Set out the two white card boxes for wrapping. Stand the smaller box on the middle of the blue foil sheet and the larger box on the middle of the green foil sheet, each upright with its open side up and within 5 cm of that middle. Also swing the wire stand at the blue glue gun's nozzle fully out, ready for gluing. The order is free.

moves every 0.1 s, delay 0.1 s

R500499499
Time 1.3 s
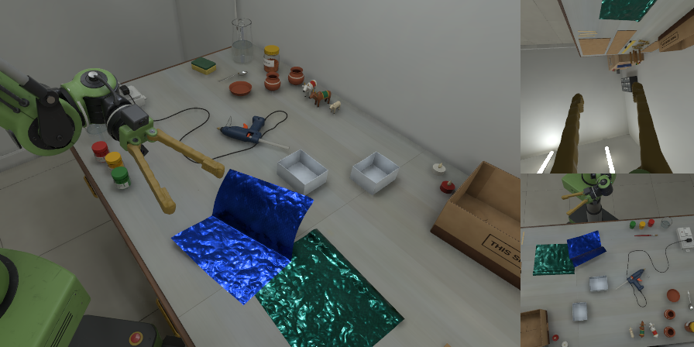C545 R479614353574527438562508578096e373492333

R501501498
R500508498e511510514
R500516499e511519514
R500522499e512525515
R501526499e516526519
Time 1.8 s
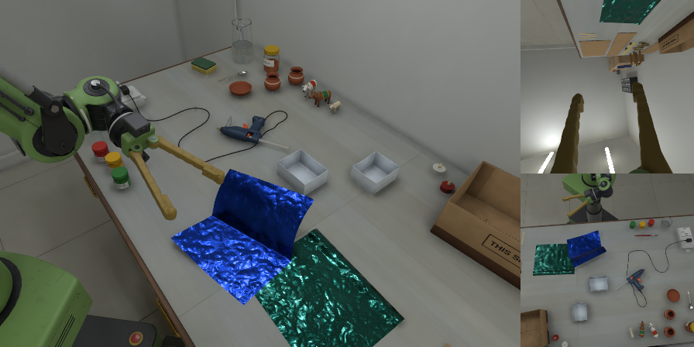C545 R479619353574527438562508578096e374495334

R501524499e514525517
R500521498e510524513
R499520497e509524511
R500521499e510524513
R501520499e510524513
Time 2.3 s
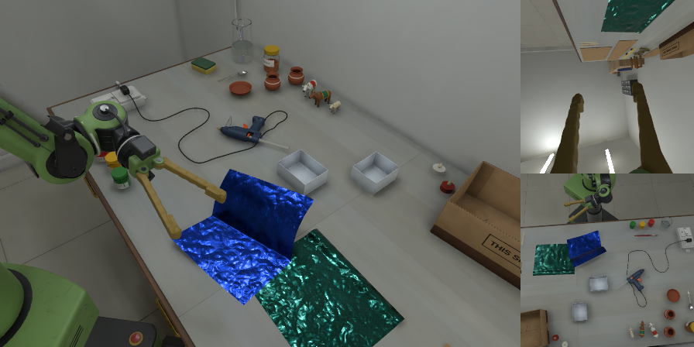C545 R479632352574527438562508578096e375507335

R500518499e507523510
R500513498e503521505
Re504513507
hold
hold
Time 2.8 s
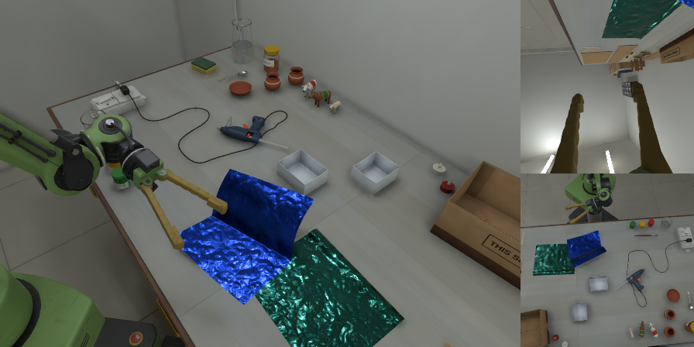C545 R479638352574527438562508578096e373517333

hold
hold
R505504510509500499460
R510508522519501499460
R514512533528503499460
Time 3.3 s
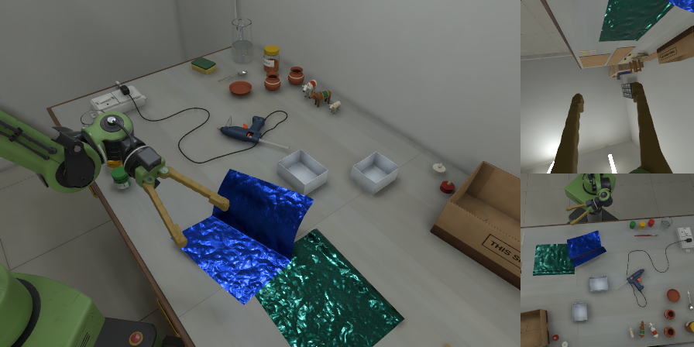C545 R481640357574535442563497578091e372516331

R516515540534506499460
R518517545538508499460
R519516546539511500460
R518516545538513500461
R519516547537515501500
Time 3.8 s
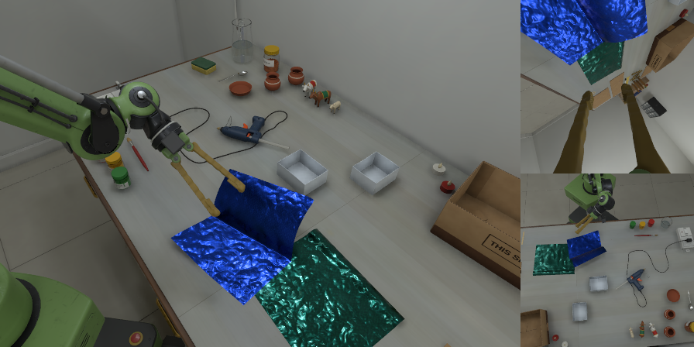C545 R490649381566565463574453548047e372516331

R518516547537517502500
R519516548537518503500
R519516549536519504500
R520516550535520505500
R521517552534521506500
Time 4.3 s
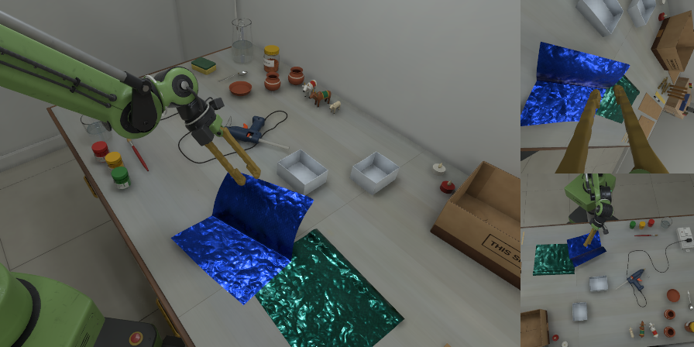C545 R500658407554584491582446485026e382518339

R522518554534522507500
R523519556533522509500
R523519556531522509500
R524521556529520510500
R523522553525517509500
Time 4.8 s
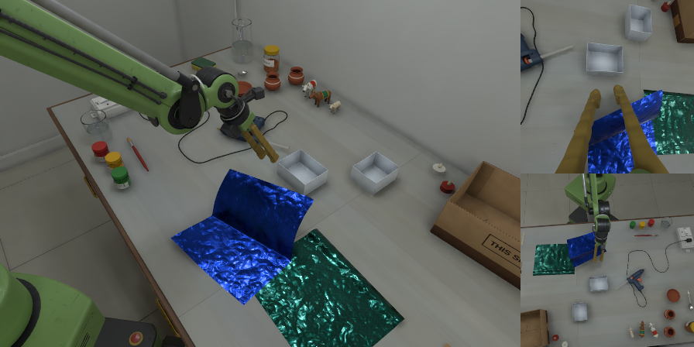C545 R511668433544588518572477434026e396523349

R521521543518512507500
R517521535511506504500
R513518522505502502500
R509515513
R504508505
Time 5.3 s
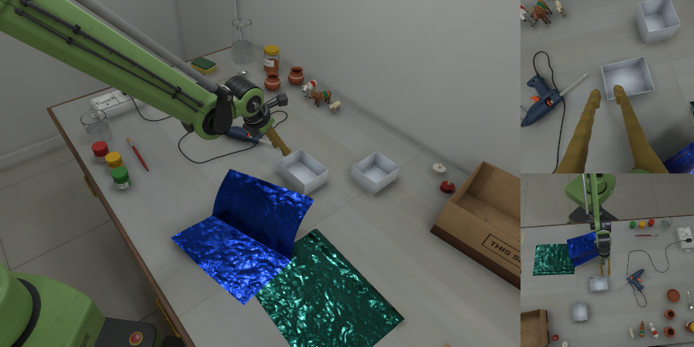C545 R521679453539587531562500421026e413533363

hold
hold
hold
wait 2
R501498498
hold
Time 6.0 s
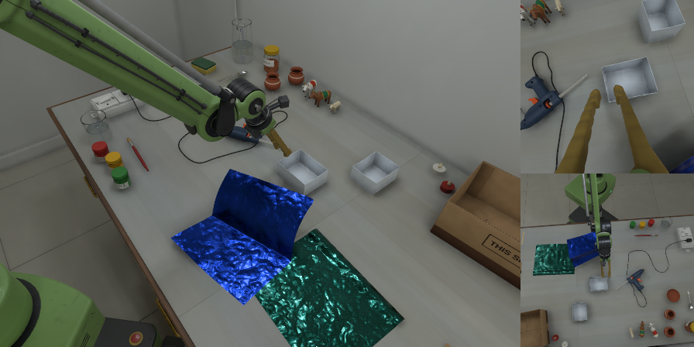C545 R521680453539586531562500422026e414533364

R500498498
hold
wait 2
R504513505
R508527511501499500500
R512535514
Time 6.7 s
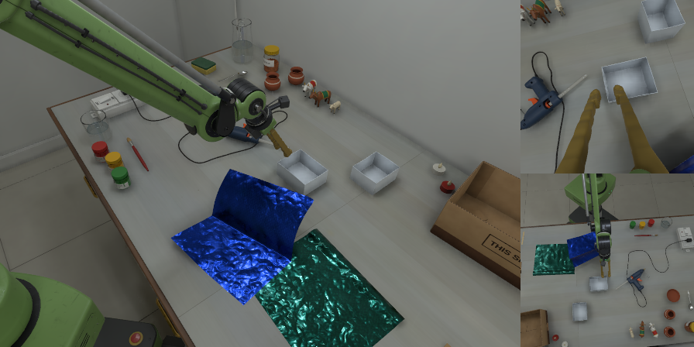C545 R522684454540586531562500422026e418537367

R512532511
R511526509
R509518507
R504508503
hold
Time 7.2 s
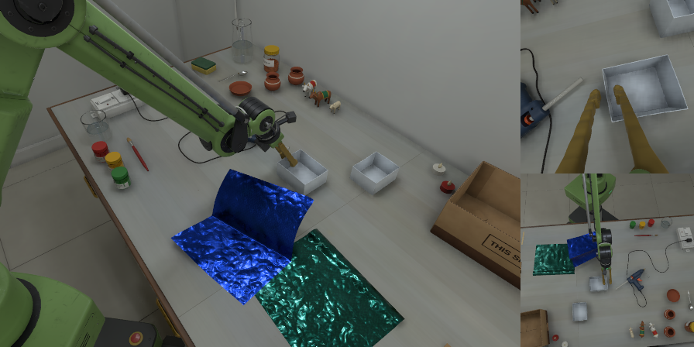C545 R527697460539586532563501422026e426545374

hold
hold
R500499499500500500473
hold
hold
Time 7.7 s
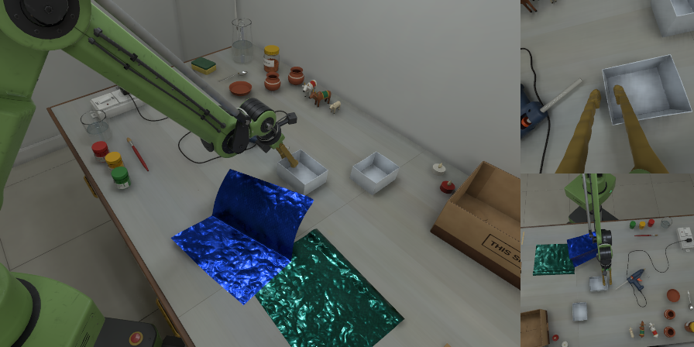C545 R528698460539586532563500422021e427545375

hold
hold
hold
hold
hold
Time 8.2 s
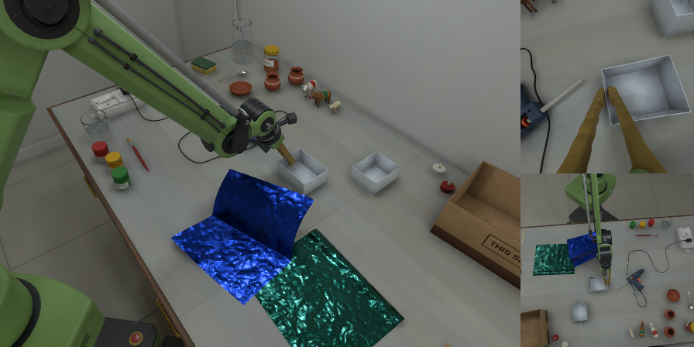C545 R528698460539586532563500422001e427545375

R501497498
R502485497
R504473494
R511466484
R521468472500501499500
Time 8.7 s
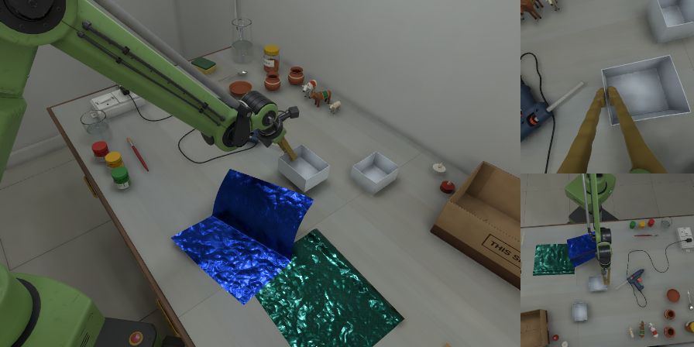C545 R529691458539586532563500422001e424542372

R528477463
R532488459500502499500
R534496457500503500500
R534498456500503500500
R533498455500503499500
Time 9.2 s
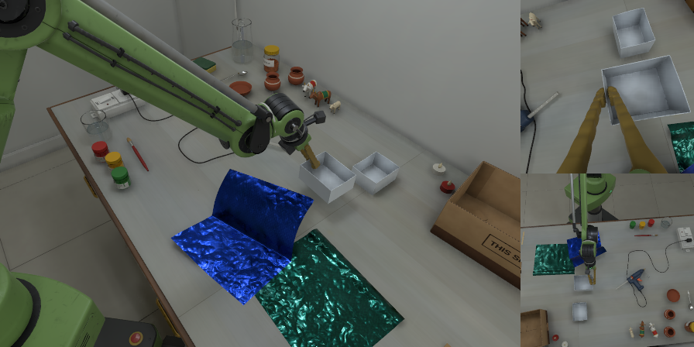C545 R544683438540586531560501420001e425538361

R531498454500503499500
R524498451499503500500
R516499449499503500500
R503499447499504500500
R493499446500504500500
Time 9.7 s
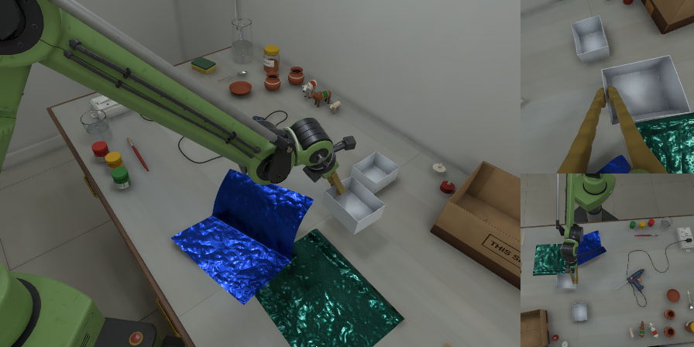C545 R557682410542586528555500417001e430538350

R483499448500503500500
R476499451499503500500
R473499452499503500500
R472500452499503500500
R473502452499503501500
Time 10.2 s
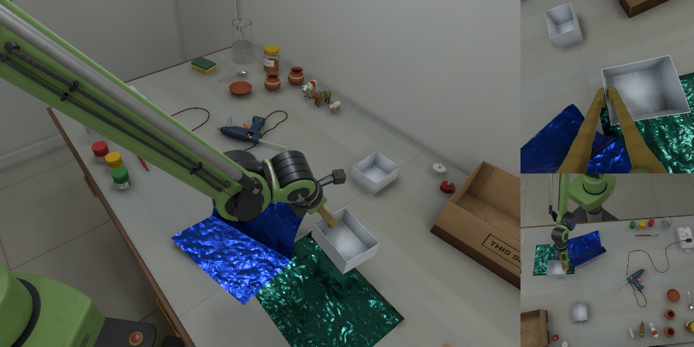C545 R546682386544586527551500414001e424532341

R473504454
R478509461
R483515470499501500500
R490518481
R495516491
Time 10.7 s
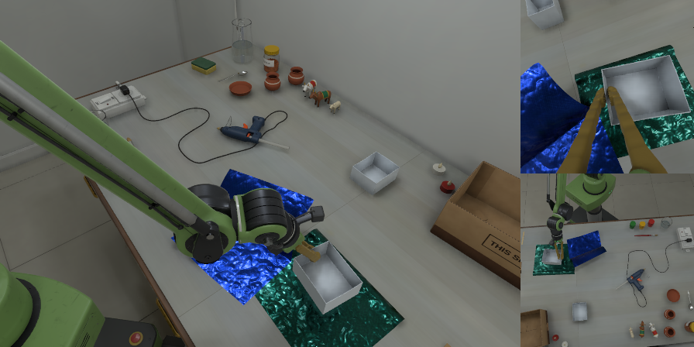C545 R534687366545586525549499413001e419529333

R498510497500500501500
hold
hold
hold
hold
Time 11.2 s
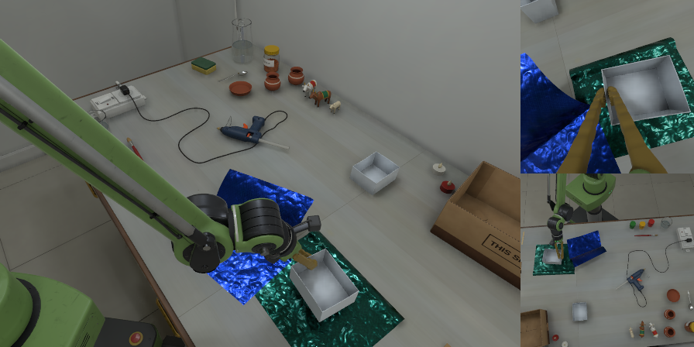C545 R534690365545586524549500413001e422530333

hold
R501509499
R500517499500500501500
R501519499
R499513499
R500507499
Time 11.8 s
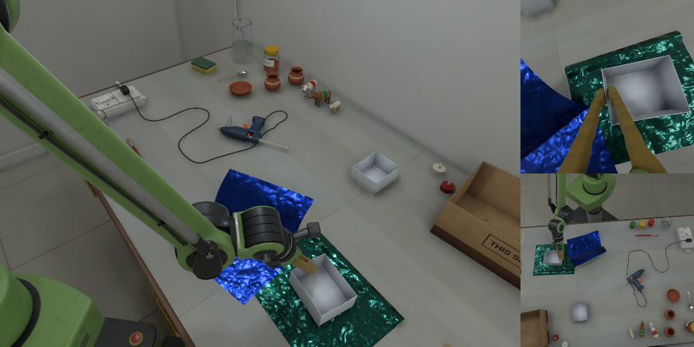C545 R534697365544586524549500413001e429534334

hold
hold
R500500499
hold
hold
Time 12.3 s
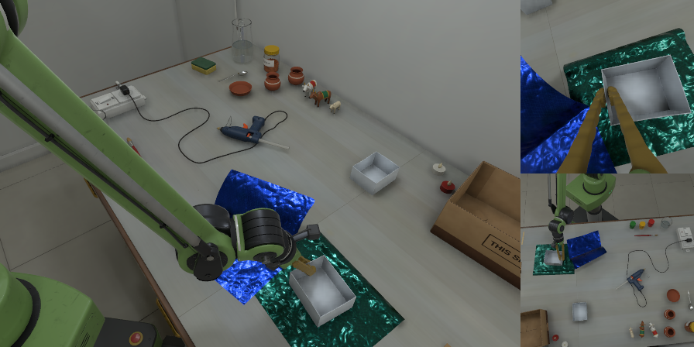C545 R534698365544586524549500413001e429534334

hold
R501500499500500500521
R501499499
R500499499
R500496499
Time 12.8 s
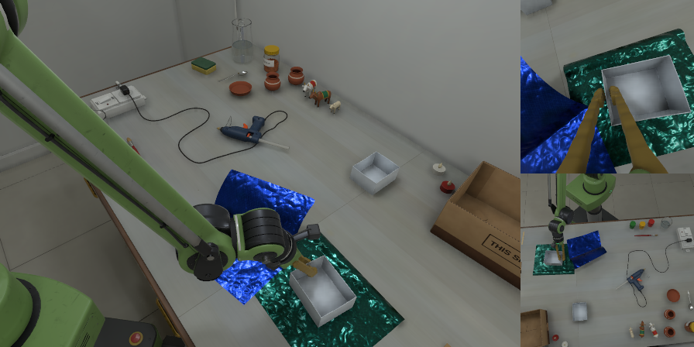C545 R534698365544586524549500413017e429534334

R500486500
R501474502500501500500
R504461511500505500500
R511455521501511500500
R517459534501518499500
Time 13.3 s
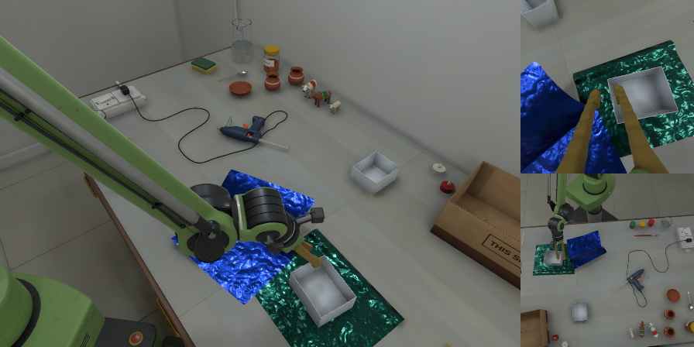C545 R536683370545587521542500409027e416528335

R522468544500523499500
R524479550500527499500
R524486549500528499500
R524492549500529498500
R524495549501531498500
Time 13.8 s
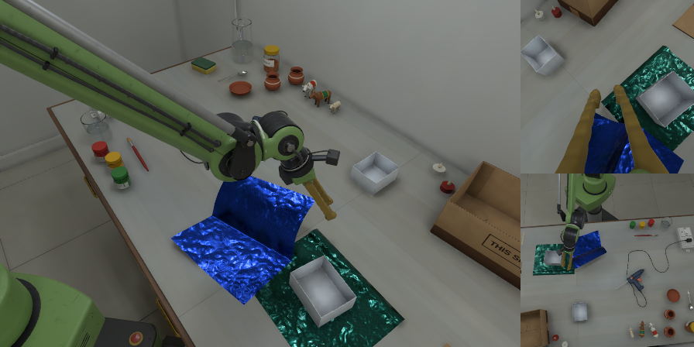C545 R548672396550587497495499400027e417530349

R524498551501532499500
R524500551501532499500
R524502551500531499500
R524502549500529499500
R524503547501525499500
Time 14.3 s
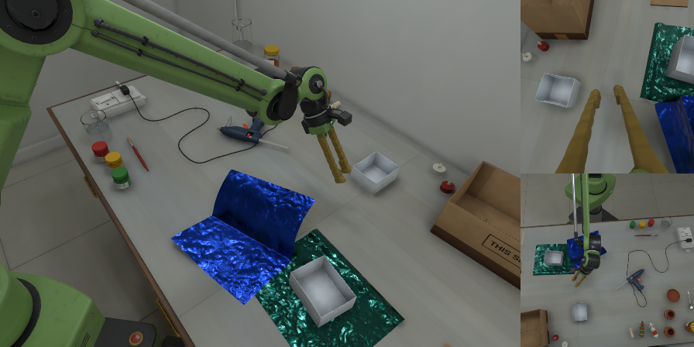C545 R560673420542586472446499416027e429543366

R523505546501521499500
R522507542500517499500
R521509535500512499500
R519512525501507499500
R514513512
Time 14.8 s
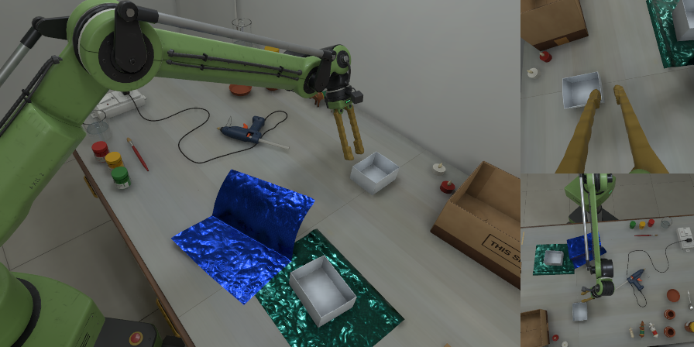C545 R572677443531586459422499438027e444567385

R508511503
R504505498
hold
R500499499
hold
R502503498
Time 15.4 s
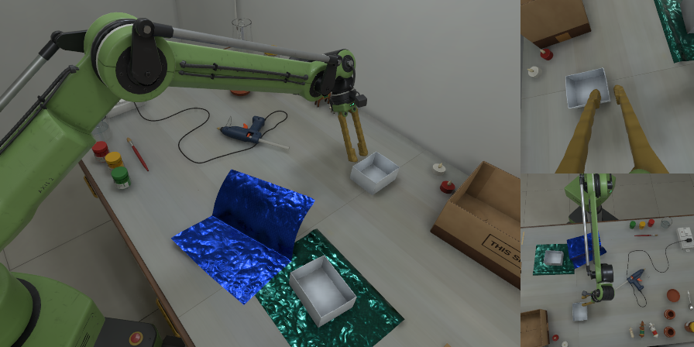C545 R575681445532586460421500439027e448574388

R505512493
R509522489500499501500
R511528487
R511528487
R510524488
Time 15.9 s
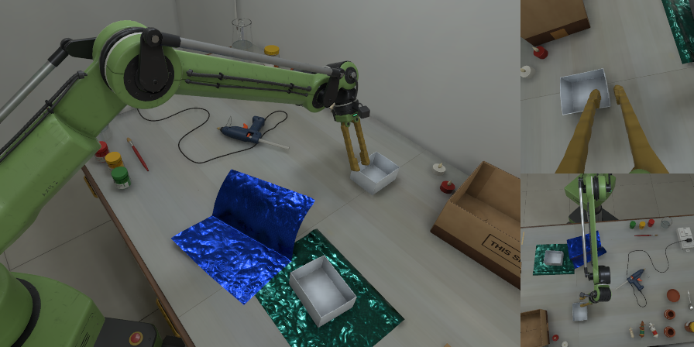C545 R579691440531586460422500438027e452579388

R508520491
R506515493
R503509495
hold
R500500498
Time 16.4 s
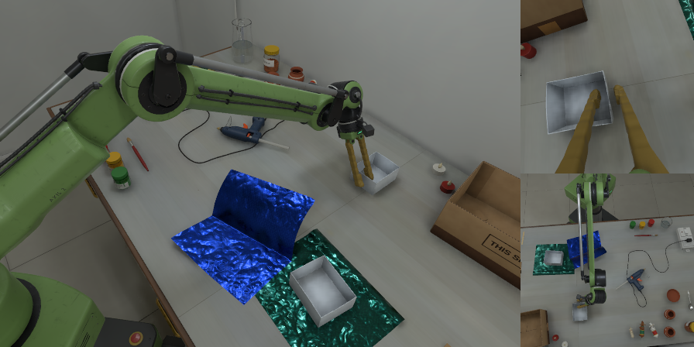C545 R582700437531586460422500438027e455584388

hold
hold
R500499500500500500473
hold
R500499499
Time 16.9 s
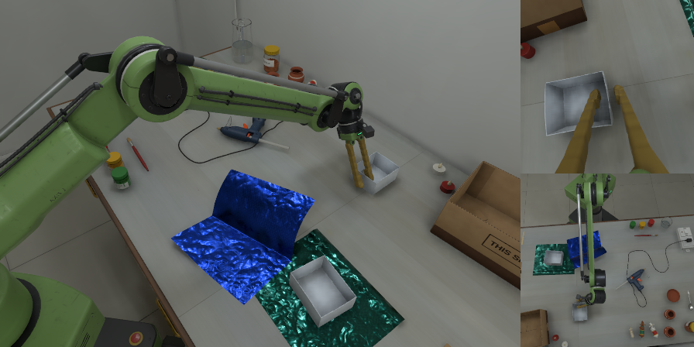C545 R582700437531586460422500438025e455584388

hold
hold
hold
hold
hold
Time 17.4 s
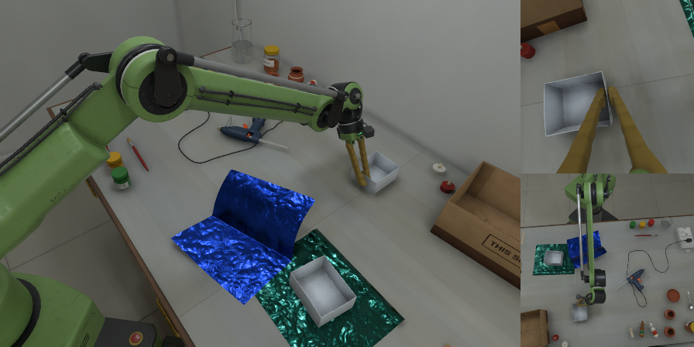C545 R582700436531586460422500438001e455584388

hold
hold
R500492499
R499479498
R495465495500498500500
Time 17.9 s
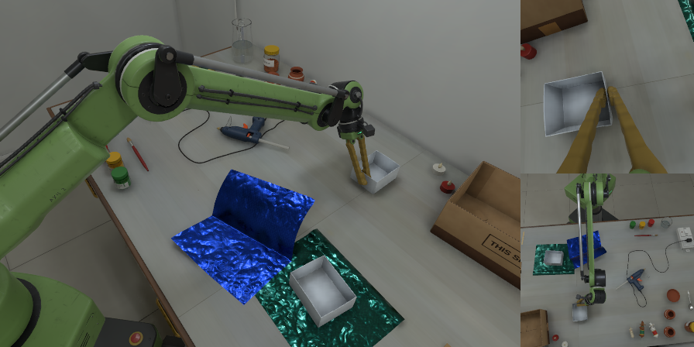C545 R582696436531586460422499438001e454582387

R488454489500494500500
R481452484500490499500
R476460480500486499500
R474470478500483500500
R472475475500482501500
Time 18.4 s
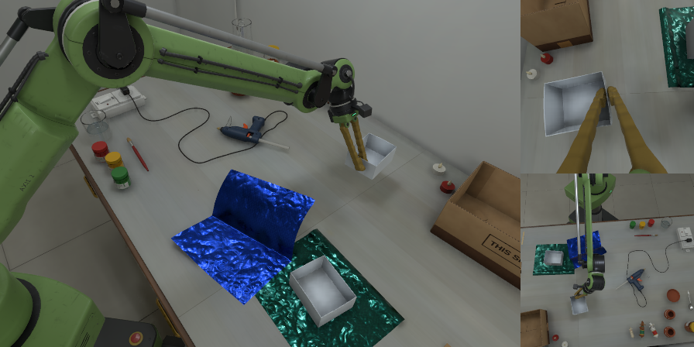C545 R572675429540586467436500423001e440556376

R469479473500480501500
R467483473500478500500
R464485471500475500500
R462487469500473501500
R460489468500472501500
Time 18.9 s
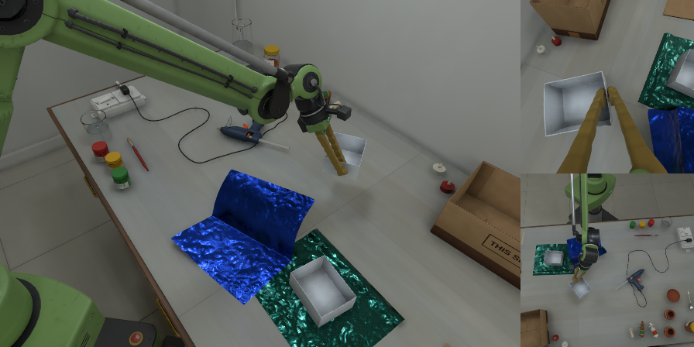C545 R554666414550586487475500403001e420534358

R458491467500470501500
R457493465500468501500
R456495464500467500500
R455499464500467500500
R454502464500468501500
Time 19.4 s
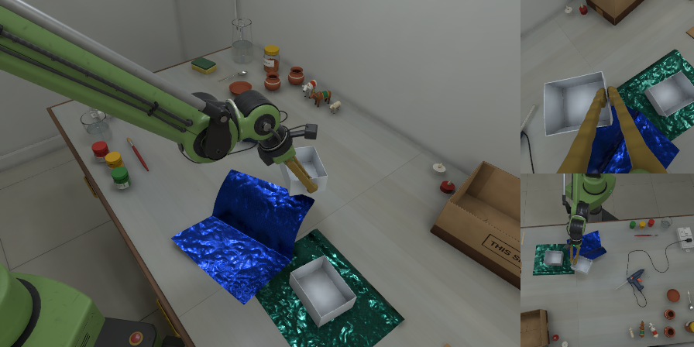C545 R530662396549585517532500405001e398522339

R454508464499468501500
R453516464499469501500
R457527466499471501500
R465538472499475501500
R474545480499480502500
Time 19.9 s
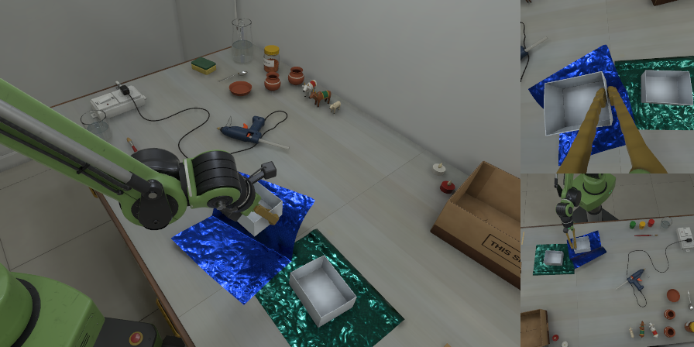C545 R507673379535585539575499434001e394520330

R486545489499486502500
R494540494499492502500
R499531498
R500520499
R500509499
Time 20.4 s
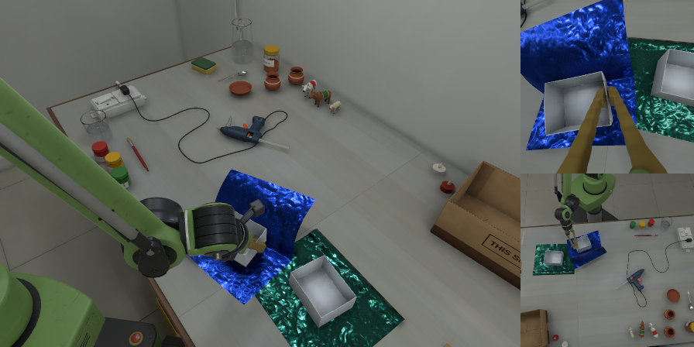C545 R503692376529586543583500445001e414527332

R500502499
hold
hold
hold
R501508500
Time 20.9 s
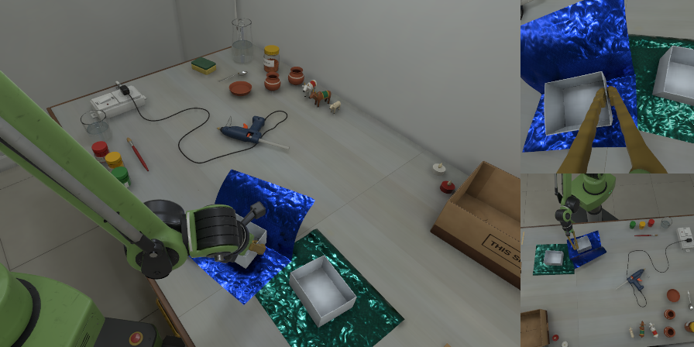C545 R503692376528586543583500445001e415527333

R501516502
R502517502
R501512501
R500506500
hold
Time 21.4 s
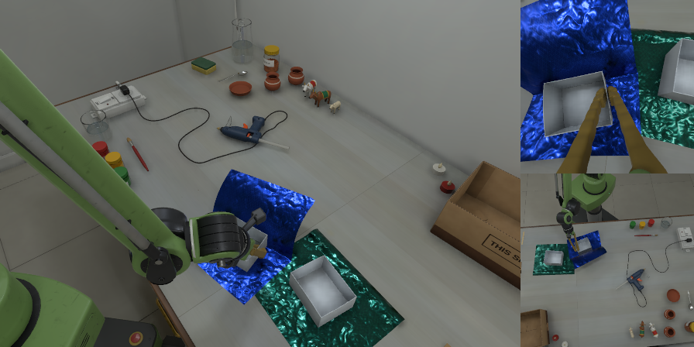C545 R503698377529586543583500445001e422531334

hold
hold
hold
hold
hold
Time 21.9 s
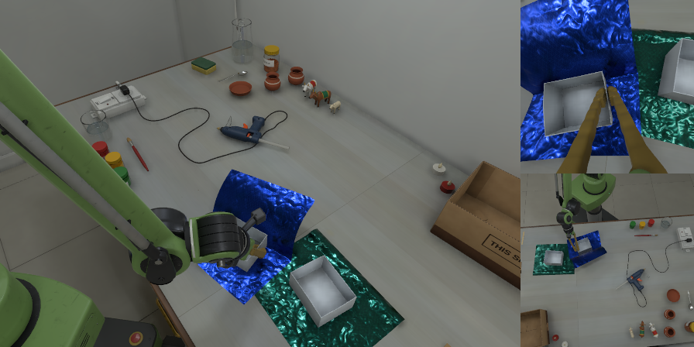C545 R503698377529586543583500445001e422531334

hold
R500503499500499500519
R500502499
hold
R501499500
R500486500
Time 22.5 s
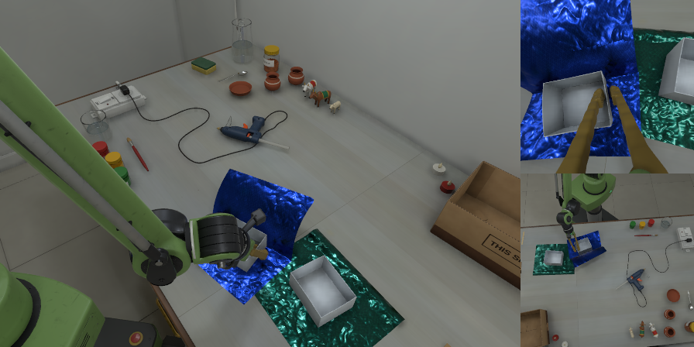C545 R503699377528586543584500445016e423531334

R498473502
R495461511
R493456523500499500500
R490459536500497500500
R487466547501496499500
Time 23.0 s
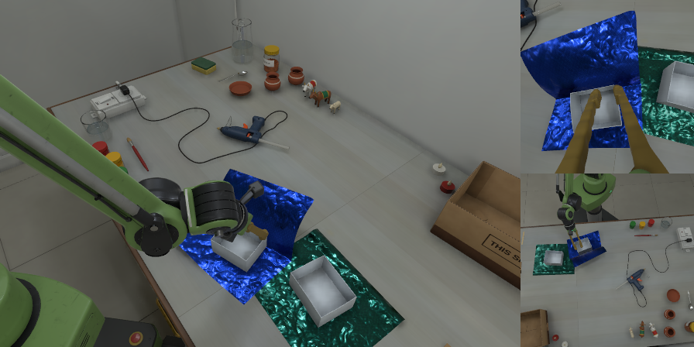C545 R501680387526586543585500447025e401522333

R485475554501496499500
R484481556501495500500
R484487559502495500500
R483491560502494500500
R483494560502494500500
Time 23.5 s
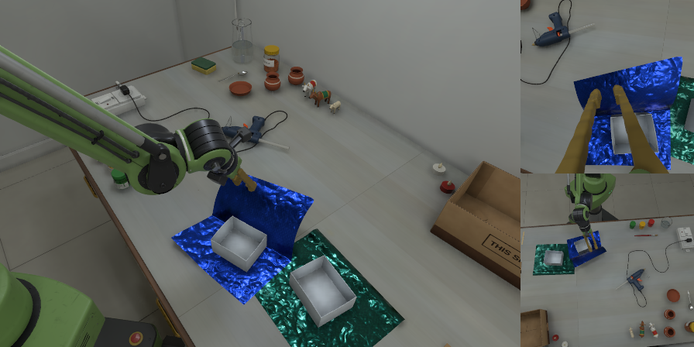C545 R494671414524586544588500453025e392520337

R484496560501494500500
R483497560501494500500
R483498560502493500500
R483498560502493500500
R483498561501494500500
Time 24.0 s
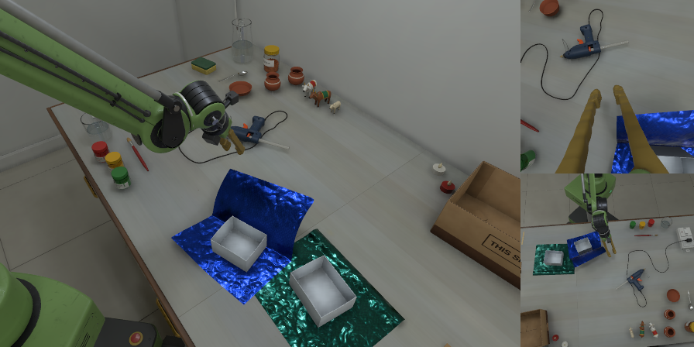C545 R484670449518586547593500464025e394522349

R484499561501494500500
R484501561501494500500
R485504560501495500500
R486507560502496501500
R488510558502496501500
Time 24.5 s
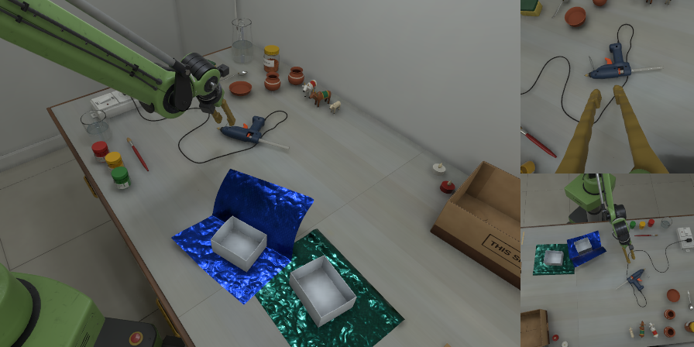C545 R476672482514586549596500473025e398528364

R491513553501496500500
R494517543
R497519533501499500500
R500518522
R501515513
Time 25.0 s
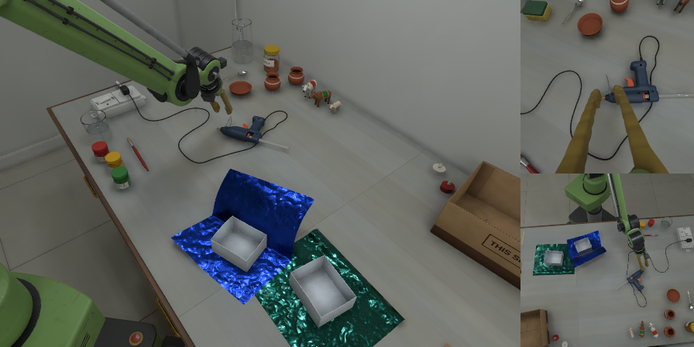C545 R473680502512586549597500476025e403535378

R501508505
hold
hold
R504510509
R508523520
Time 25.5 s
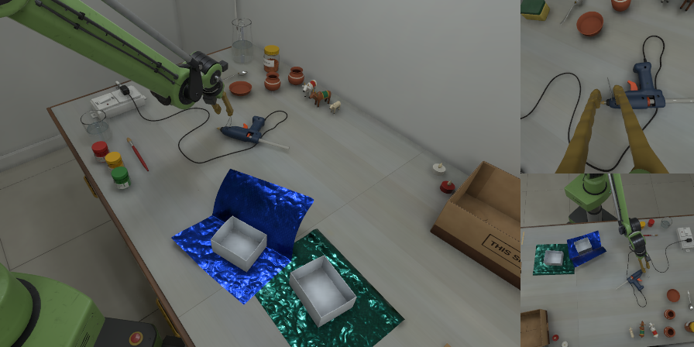C545 R474684505512586550597500476025e405538382

R509531524501499500500
R506529521
R504523516
R503518511
R502508504
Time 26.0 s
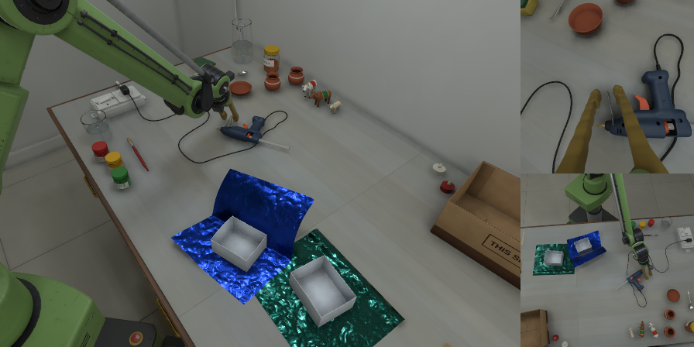C545 R477700516512585551597500477025e412551396

hold
hold
hold
R500499499500500500475
hold
hold
